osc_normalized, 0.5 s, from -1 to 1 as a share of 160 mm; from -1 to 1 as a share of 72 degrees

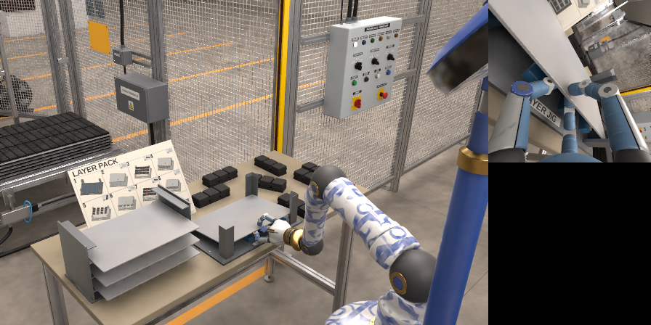R 732 -193 835, 98 -3 -21, 7 -87 48, 15, tips 0 -22 147, 4 3 138, -17 9 147. Base. Camera -300 846 1773, 66 -62 -43, -68 -74 1

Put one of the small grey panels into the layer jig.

[0.000, 0.000, 0.000, 0.000, 0.000, 0.000, 0.59, 0.000, -0.008, 0.000, 0.066, 0.042, 0.005, -0.002, 0.000, 0.001, 0.000, 0.000, 0.000]
